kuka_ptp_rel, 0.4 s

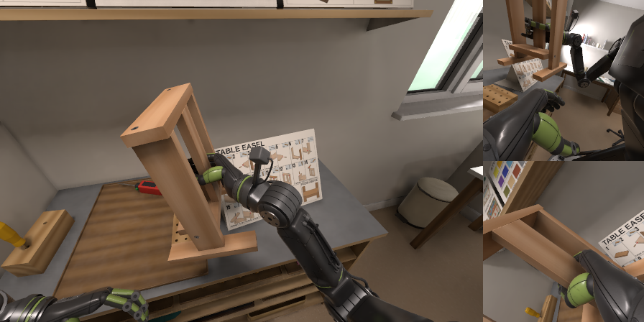R joints 25 13 -27 131 25 -59 92, 458 35 352, 19 97 -13, 98 -20 1, 0, tips 15 42 119, 21 57 121, 4 48 123, -12 50 116, -28 94 107. L joints -12 62 -7 117 129 -71 -29, 233 182 161, -61 -59 -53, -58 79 -21, 79, tips 15 0 125, 21 -93 126, 4 -94 126, -12 -94 122, -27 -95 107. Torso joints 458. Base. Head -13 38. Camera 107 -17 640, 77 -18 -61, -22 -98 0

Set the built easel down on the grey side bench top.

R: SET_ring({ring_x -0.1, ring_y -1.3, ring_z -1.0})
R: SET_little({little_x 0.4, little_y -0.9, little_z 0.5})
L: GRIP(78.4)
SET_base({forward -3.6, left 0.0, turn_left -1.57})
